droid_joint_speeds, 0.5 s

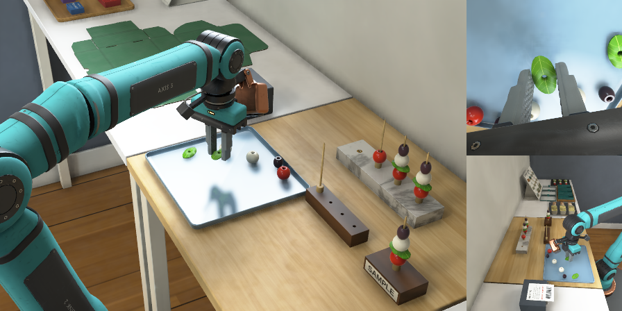R joints -28 -22 119 0 82 1, 388 177 56, 0 0 -100, -46 89 0, 26. Camera -93 -864 834, 37 74 -57, 90 -44 0

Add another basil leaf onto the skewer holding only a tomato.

[0.38, 0.23, -0.35, -0.01, 0.13, -1.16, 0.78]
